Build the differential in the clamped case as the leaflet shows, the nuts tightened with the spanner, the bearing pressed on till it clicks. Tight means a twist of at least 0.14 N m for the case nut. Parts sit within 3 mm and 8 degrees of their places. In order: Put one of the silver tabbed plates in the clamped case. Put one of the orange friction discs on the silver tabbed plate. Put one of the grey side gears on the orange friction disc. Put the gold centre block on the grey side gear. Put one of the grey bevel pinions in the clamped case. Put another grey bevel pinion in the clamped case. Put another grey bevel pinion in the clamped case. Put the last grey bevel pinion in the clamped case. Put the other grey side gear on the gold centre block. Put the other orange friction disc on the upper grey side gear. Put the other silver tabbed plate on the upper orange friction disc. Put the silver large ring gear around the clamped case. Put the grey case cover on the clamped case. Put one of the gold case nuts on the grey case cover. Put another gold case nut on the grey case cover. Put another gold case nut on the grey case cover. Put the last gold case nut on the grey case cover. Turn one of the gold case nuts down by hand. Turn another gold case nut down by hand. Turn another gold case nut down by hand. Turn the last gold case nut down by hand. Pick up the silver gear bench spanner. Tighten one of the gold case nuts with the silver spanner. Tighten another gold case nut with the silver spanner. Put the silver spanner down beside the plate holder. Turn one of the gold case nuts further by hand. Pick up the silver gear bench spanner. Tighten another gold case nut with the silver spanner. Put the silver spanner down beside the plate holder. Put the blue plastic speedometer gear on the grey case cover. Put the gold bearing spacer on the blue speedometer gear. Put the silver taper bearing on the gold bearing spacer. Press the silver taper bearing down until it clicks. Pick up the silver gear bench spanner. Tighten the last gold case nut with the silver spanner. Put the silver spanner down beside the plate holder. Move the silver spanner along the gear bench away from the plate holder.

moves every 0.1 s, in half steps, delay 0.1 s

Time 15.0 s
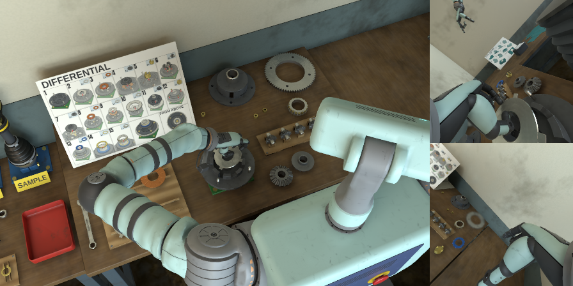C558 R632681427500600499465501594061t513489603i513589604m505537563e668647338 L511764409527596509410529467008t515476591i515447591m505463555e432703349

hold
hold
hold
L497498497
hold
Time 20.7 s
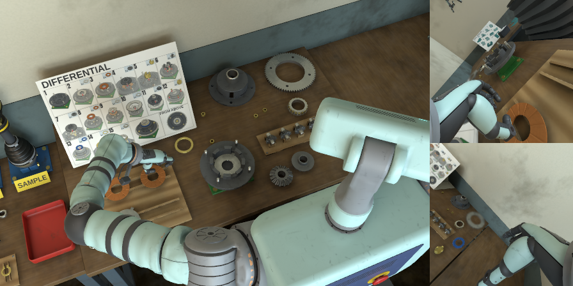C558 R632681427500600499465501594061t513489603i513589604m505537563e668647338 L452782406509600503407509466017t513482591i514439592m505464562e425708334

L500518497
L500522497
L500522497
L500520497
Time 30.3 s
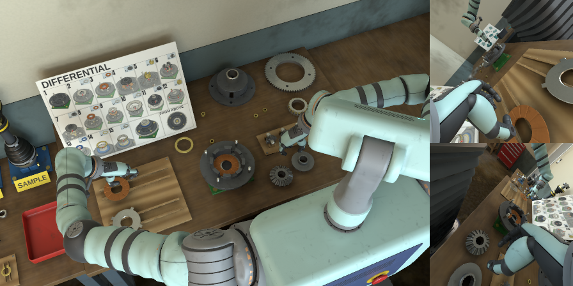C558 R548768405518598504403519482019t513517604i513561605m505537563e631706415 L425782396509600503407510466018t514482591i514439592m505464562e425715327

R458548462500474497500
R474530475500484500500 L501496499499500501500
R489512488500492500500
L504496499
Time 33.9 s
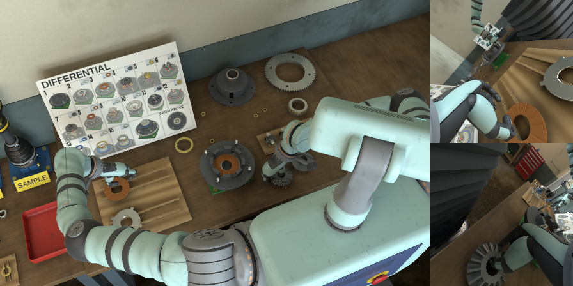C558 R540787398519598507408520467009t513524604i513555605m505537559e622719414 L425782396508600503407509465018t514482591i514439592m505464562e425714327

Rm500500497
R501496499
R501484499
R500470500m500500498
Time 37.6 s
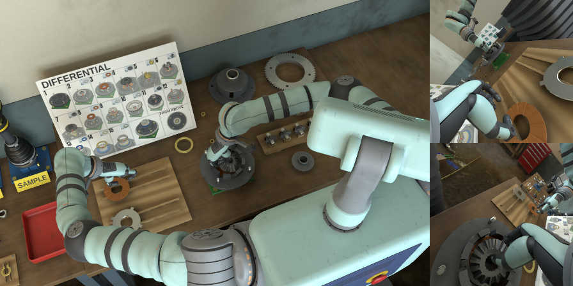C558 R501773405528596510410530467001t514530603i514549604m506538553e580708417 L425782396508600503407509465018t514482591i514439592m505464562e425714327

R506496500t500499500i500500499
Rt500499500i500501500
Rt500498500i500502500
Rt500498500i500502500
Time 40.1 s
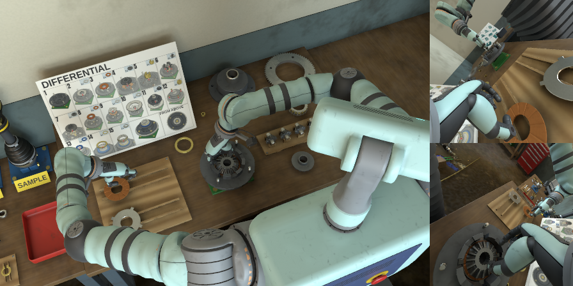C558 R500764405528596510410530467022t513516604i513564605m506536562e580702418 L425782396508600503407509465018t514482591i514439592m505464562e425714327

hold
hold
R515492502t500496500i500503500
R534486508500500503500t500492500i500508500
R564488515497500505500t500492500
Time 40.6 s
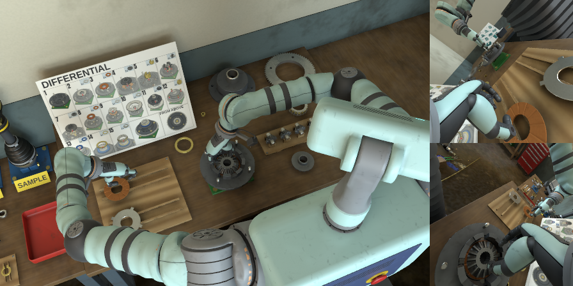C558 R502763405528596510410529467023t513515604i513564605m506536562e583702420 L425782396509600503407509465018t514482591i514439592m505464562e425714327

R592494519497498508500
R608498524497496508500
R612500526497498508500
R611504525495498507500
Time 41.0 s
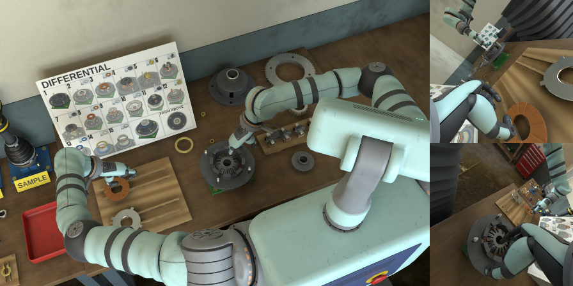C558 R522762410521597509409523465033t512508604i513570605m506536562e608702422 L425782396508600503407509465018t514482591i514439592m505464562e425714327

R611510525495496507500
R608514524497496508500
R611518525497498508500
R609520526495498507500
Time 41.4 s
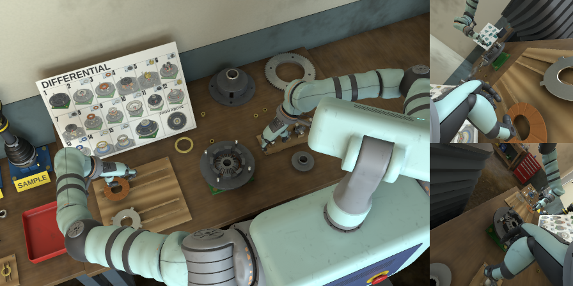C558 R545765416514599507409516463033t513508604i513570605m506536562e633702416 L425782396509600503407509465018t514482591i514439592m505464562e425714327

R608520524495498507500
R608518524495498507500
R608518524497496508500
R606518526497496508500
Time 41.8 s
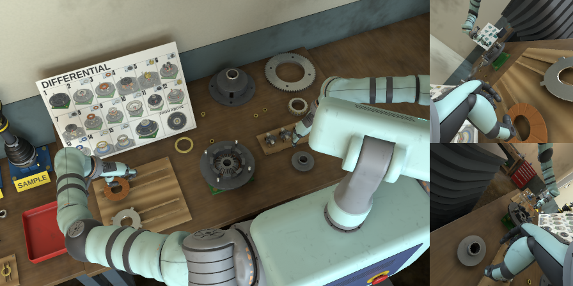C558 R568770421508600503408509461033t513508604i513570605m506536562e651700405 L425782396508600503407509465018t514482591i514439592m505464562e425714327

R605518524497498508500
R604518523498498507500
R598518522498496507500
R574512517
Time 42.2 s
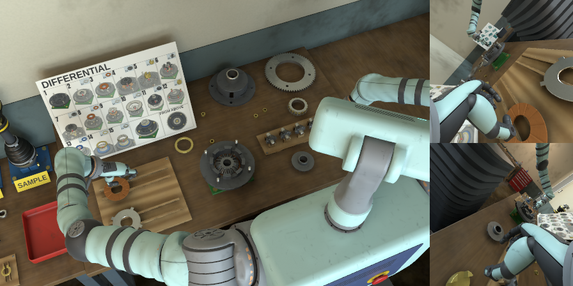C558 R591774427502600501409502459033t513508604i513570605m506536562e661698396 L425782396508600503407509465018t514482591i514439592m505464562e425714327

R548506511499498501500
R522502504499500501500
hold
hold
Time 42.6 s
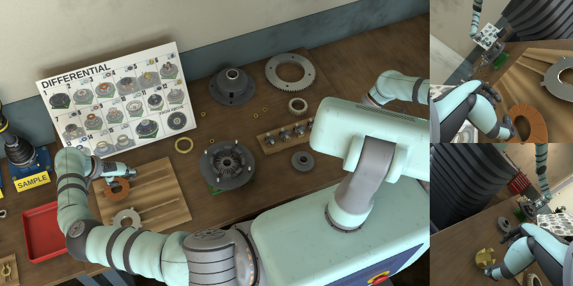C558 R600776429499600500409499459033t513508604i513570605m506536562e663697394 L425782396508600503407509465018t514482591i514439592m505464562e425714327

hold
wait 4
R499498499
hold
hold
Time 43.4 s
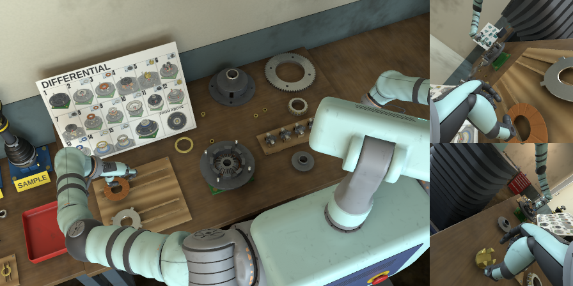C558 R600776429499600500409500459033t513508604i513570605m506536562e662698394 L425782396508600503407509465018t514482591i514439592m505464562e425714327

R499508496500498500500
R496520496
R497528497
R497528497
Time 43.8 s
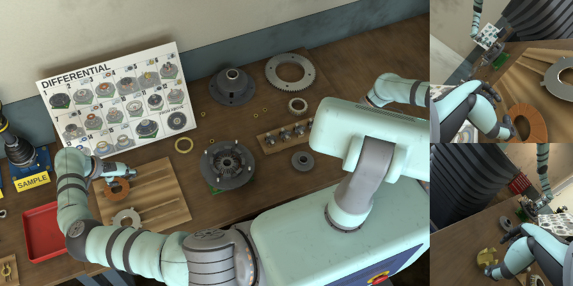C558 R599780429499600500409499458033t513508604i513570605m506536562e661701395 L425782396508600503407509465018t514482591i514439592m505464562e425714327

R499524496
R500516497
R500508497
hold
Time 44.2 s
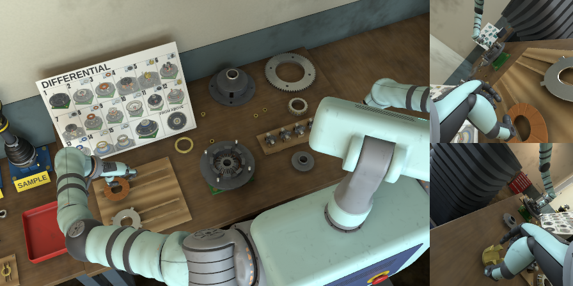C558 R599785429499600500409499458033t513508604i513570605m506536562e660704395 L425782396508600503407509465018t514482591i514439592m505464562e425714327

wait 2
Rt500506500i500495500
hold
Ri500495500
Rt500504500i500495500
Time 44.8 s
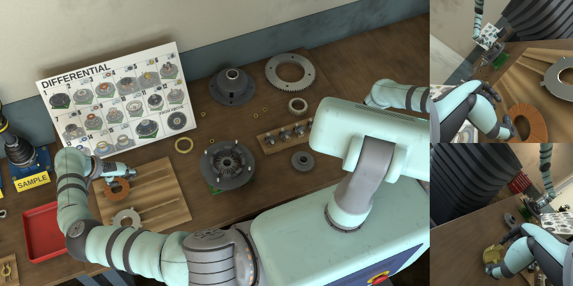C558 R599785429499600500409499458027t513512604i513566605m506536562e660704395 L425782396508600503407509465018t514482591i514439592m505464562e425714327

Rt500504500i500495500
Rt500504500i500495500
Rt500499500i500499500
Rt500505499i501495499
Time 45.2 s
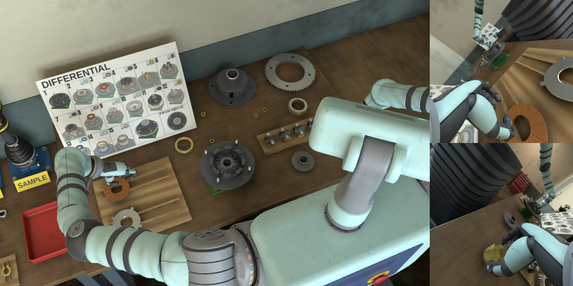C558 R599785429499600500409499458023t513514605i512562605m506536562e660704395 L425782396508600503407509465018t514482591i514439592m505464562e425714327

Rt501511498i502490498m500500497
Rt501514497i502487497
Rt501513498
Rt501513498i501487498m500500497
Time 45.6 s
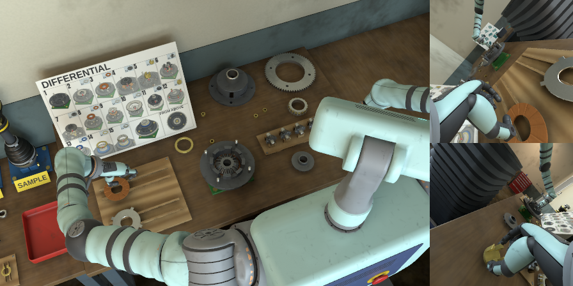C558 R599785429499600500409499458020t513516604i514561605m506537559e660704395 L425782396508600503407509465018t514482591i514439592m505464562e425714327

hold
Ri501487497m500500497
Rm500500497
R500490500
R499478499
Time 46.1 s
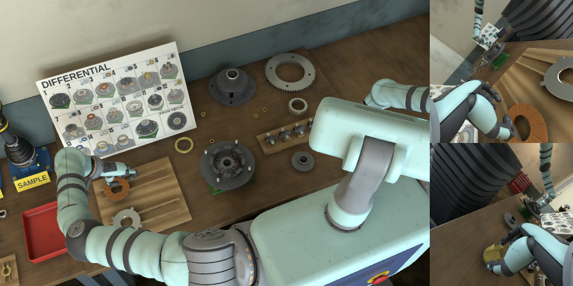C558 R599785429499600500409499458020t513516604i513560605m506537555e660703395 L425782396508600503407509465018t514482591i514439592m505464562e425714327

R483470493500504500500t501514497m500501498
R458468486500510500500
R433468482500518500500e491488514
R413464478501522501500e483486523
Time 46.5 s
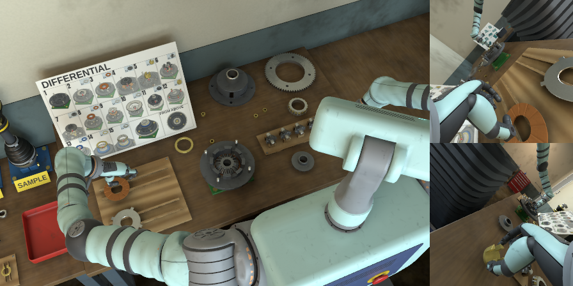C558 R593779427500600500407500463020t513516604i513560605m506538553e660700396 L425782396508600503407509465018t514482591i514439592m505464562e425714327

R405462475501524501500e477494526
R401464473500526500500e471500531
R401464473499528501500
R402464475500528503500
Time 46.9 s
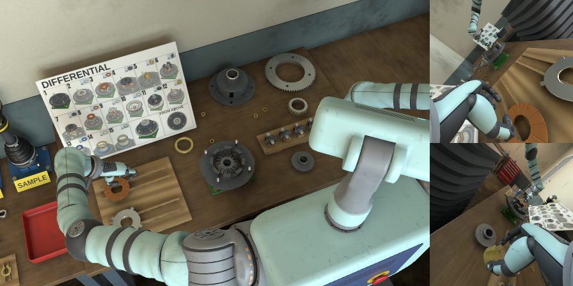C558 R572772422500600501402500481020t513516604i513560605m506538553e654699403 L425782396508600503407509465018t514482591i514439592m505464562e425715327

R404462473501526501500
R402462472500526500500
R402464475499528501500
R402464475500528503500
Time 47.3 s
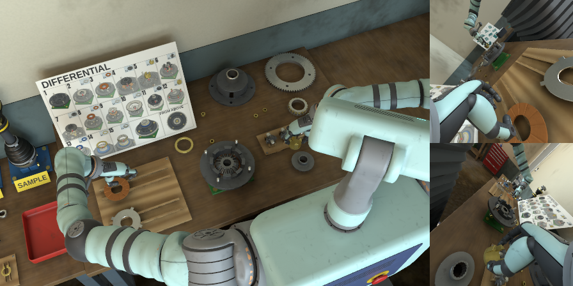C558 R550765417500600501400500501020t513516604i513560605m506538553e641703411 L425782396508600503407509465018t514482591i514439592m505464562e425715327

R402466475501528501500
R401470473500528500500
R401478473499528501500
R401488473500528503500
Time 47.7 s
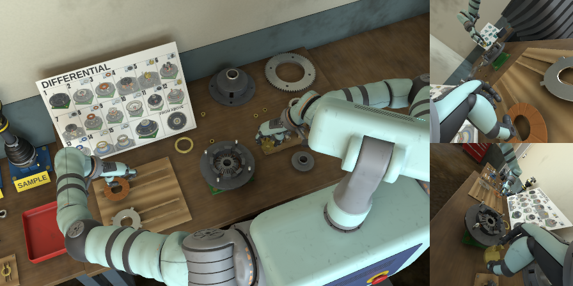C558 R528758412500600501402500521020t513516604i513560605m506538553e621710418 L425782396508600503407509465018t514482591i514439592m505464562e425715327

R402496475501528501500
R407502474501528501500
R428510479501522501500
R462524488
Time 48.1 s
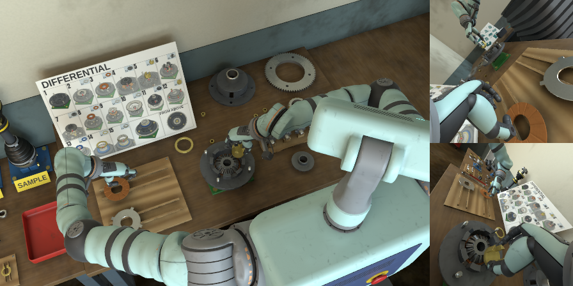C558 R506758406500600501409499540020t513516604i513560605m506538553e598716417 L425782396508600503407509465018t514482591i514439592m505464562e425714327

R490524495499504501500
hold
R504500499
hold
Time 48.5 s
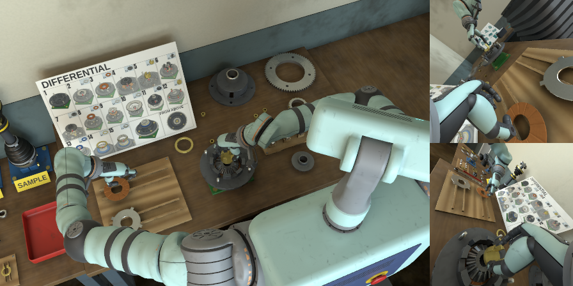C558 R503762405499600501410499543020t513516604i513560605m506538553e596718416 L425782396508600503407509465018t514482591i514439592m505464562e425714327

Rt502513497i501488497
hold
hold
hold
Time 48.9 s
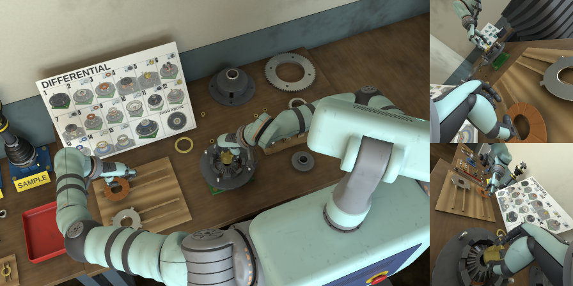C558 R503763405500600501410499543020t514516604i513560605m506538553e596719416 L425782396508600503407509465018t514482591i514439592m505464562e425715327

hold
hold
R506496500
hold
hold
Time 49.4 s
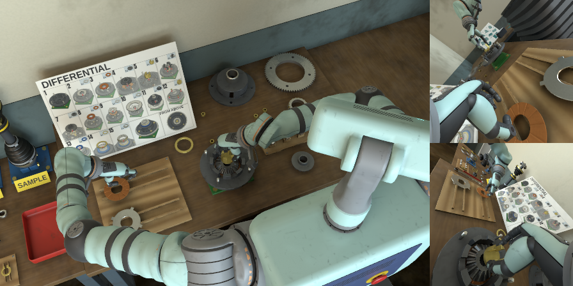C558 R504762406499600501410499543020t514516604i513560605m506538553e597718416 L425782396508600503407509465018t514482591i514439592m505464562e425714327

hold
R502504496506498497500
R503512495511498498500
R503516495511498498500
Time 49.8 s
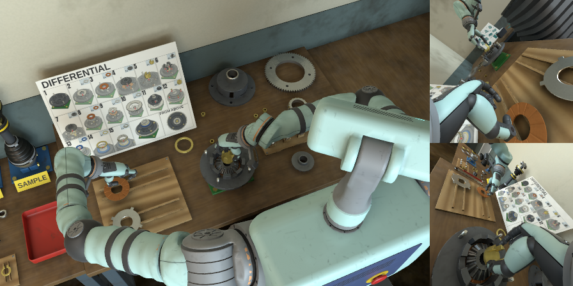C558 R504764405501600503410499543020t514516604i513560605m506538553e596719415 L425782396508600503407509465018t514482591i514439592m505464562e425714327

R503518495509498498500
R503516497504498499500
R503512500
R501506499
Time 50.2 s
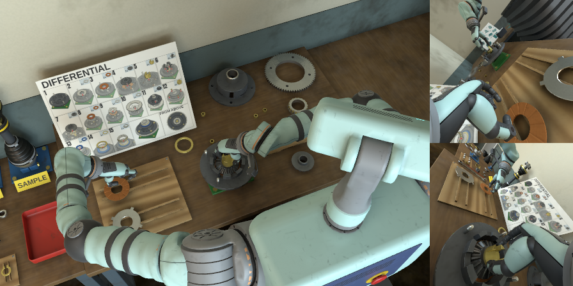C558 R504768405502600509409498541020t514516604i513560605m506538553e596722414 L425782396508600503407509465018t514482591i514439592m505464562e425714327

hold
R504498499
Rt499513498i501487497
Rt500509499i501490498
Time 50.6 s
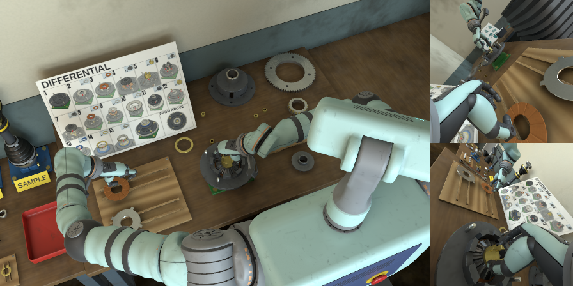C558 R504769405502600508409498541020t514517604i513561605m506538553e596722414 L425782396508600503407509465018t514482591i514439592m505464562e425714327

Rt500503500i500497500
Rt501500500i500501500
Rt500499500i500501500
Rt500498500i500501500
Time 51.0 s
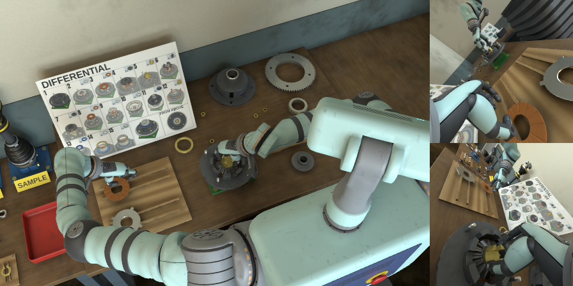C558 R504769405502600508409498541022t514516604i513563605m506538553e596722414 L425782396508600503407509465018t514482591i514439592m505464562e425714327

Rt500497500i501502500
Rt500495500i501505500m500500501
Rt499496500i500505500m500499505
Rm500500505
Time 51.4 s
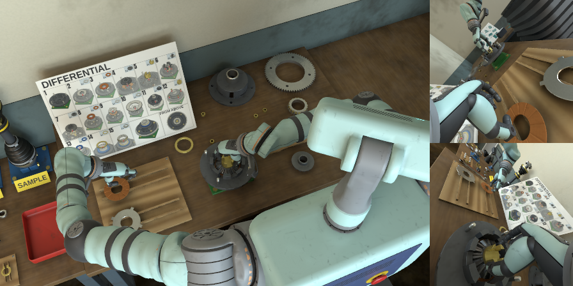C558 R504769405502600508409498541028t514512604i513566605m506538553e596722414 L425782396508600503407509465018t514482591i514439592m505464562e425714327

Rm500500505
Rm500500505
hold
hold
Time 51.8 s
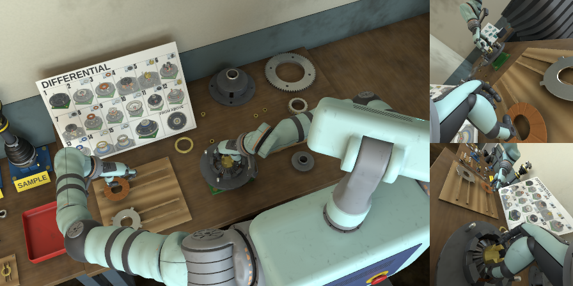C558 R504769405502600508409498541030t513510604i513569605m506537560e596722414 L425782396508600503407509465018t514482591i514439592m505464562e425715327

R501484499
R501468499m500500501
R507454502500502500500
R516450509500508500500
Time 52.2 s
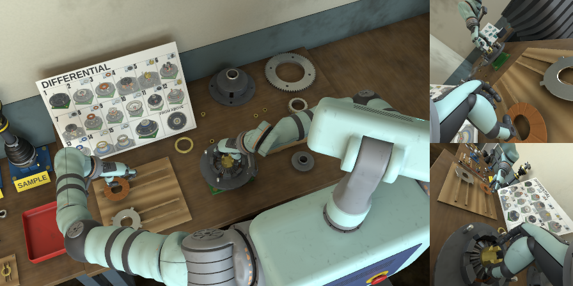C558 R504764405502600509409498541030t513510604i513569605m506537562e596719416 L425782396508600503407509465018t514482591i514439592m505464562e425715327

R544470531499526501500
R572496551494542503500
R587510561494550503500
R587514561496550501500
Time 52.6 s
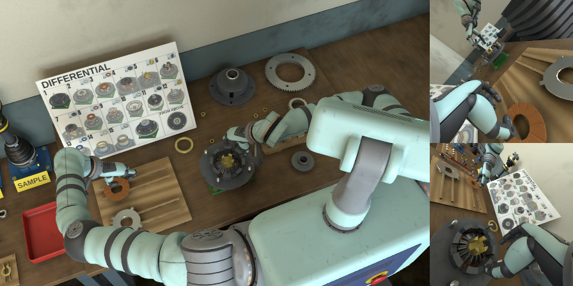C558 R515760413502600505421498561030t513510604i513569605m506537562e607719416 L425782396509600503407509465018t514482591i514439592m505464562e425715327

R584524561497548503500
R579534558497546503500
R575542554497544503500
R567546548499540501500e541510482
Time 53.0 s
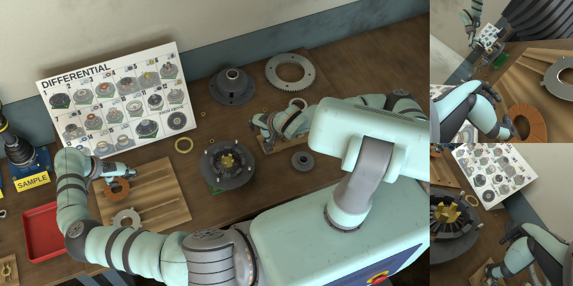C558 R532767427501600501447499585030t513510604i513569605m506537562e621722412 L425782396508600503407509465018t514482591i514439592m505464562e425715327

R546542531499526501500
R523532514500512500500
R508516503500506500500
R501502499
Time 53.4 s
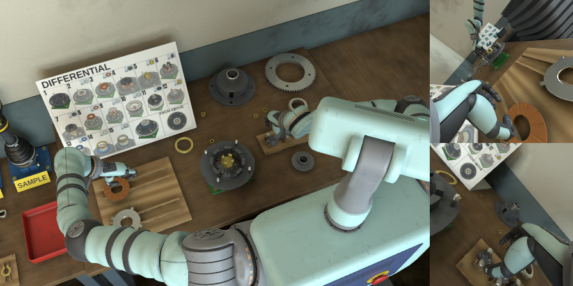C558 R541775433500600500463500593030t513510604i513569605m506537562e624723410 L425782396508600503407509465018t514482591i514439592m505464562e425714327

hold
hold
hold
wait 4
R499508499t500497500i500503500
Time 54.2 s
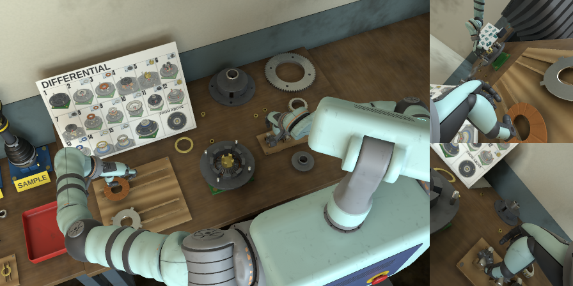C558 R541776433500600500463500593030t513510604i513569605m506537562e624724410 L425782396508600503407509465018t514482591i514439592m505464562e425714327

R499518499500498500500
R500522497
R500524497
R500522497
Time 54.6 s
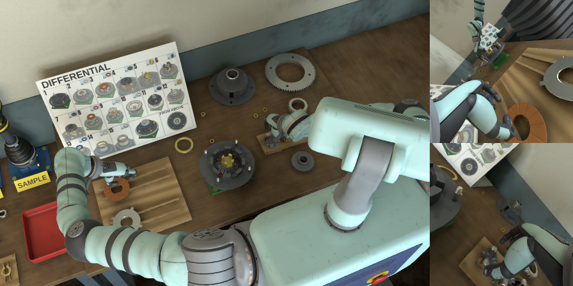C558 R540780432500600500462500593034t513508604i513571605m506537562e623726409 L425782396508600503407509465018t514482591i514439592m505464562e425714327

R501514499
R501506499
hold
hold
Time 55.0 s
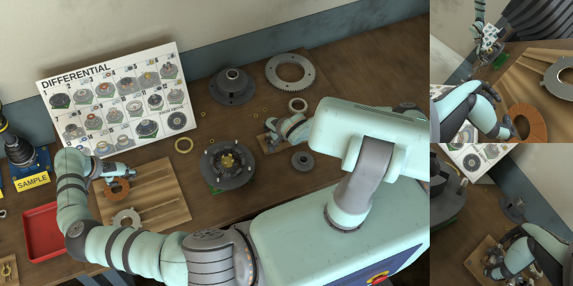C558 R540783432500600500462500593034t513508604i513571605m506537562e623727408 L425782396508600503407509465018t514482591i514439592m505464562e425714327

hold
Rt500506500i500495500
hold
Ri500495500
Rt500504500i500495500
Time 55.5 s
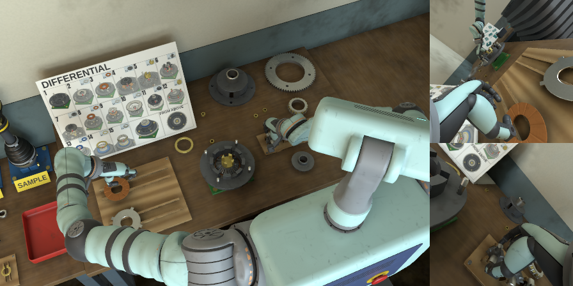C558 R540783432500600500462500593027t513512605i513567605m506537562e623727408 L425782396508600503407509465018t514482591i514439592m505464562e425714327

Rt500504500i500495500
Rt499501500i500498500
Rt500507499i501493499m500500499
Rt500512498i501488498m500500497
Rt500514498i501487498
Rt500515497i501485497m500500497
